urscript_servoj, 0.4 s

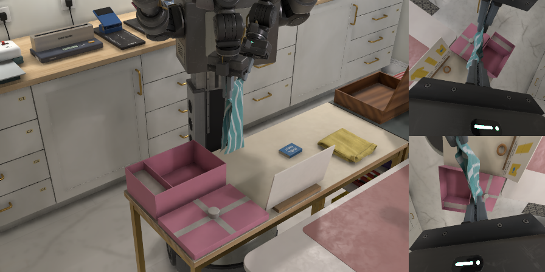R joints 131 18 -114 104 -71 35 38, 495 -146 371, 0 1 -100, 71 71 0, 3. L joints 141 2 -111 131 -39 -15 -4, 418 -70 382, 47 -48 -74, -71 -70 0, 2. Torso joints 770. Base. Camera 1737 -578 1053, -81 23 -54, 28 96 -1
servoj([2.2814, 0.3204, -1.9868, 1.8098, -1.2382, 0.6132, 0.6644]) # right
rq_move(249) # right
servoj([2.4681, 0.0312, -1.9440, 2.2781, -0.6737, -0.2568, -0.0733]) # left
rq_move(250) # left
set_torso([0.770])
set_base([0.000, 0.000, 0.0000])

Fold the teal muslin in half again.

servoj([2.2848, 0.3173, -1.9887, 1.8094, -1.2426, 0.6110, 0.6626]) # right
rq_move(243) # right
servoj([2.4701, 0.0262, -1.9413, 2.2761, -0.6763, -0.2560, -0.0593]) # left
rq_move(244) # left
set_base([0.000, 0.000, 0.0001])
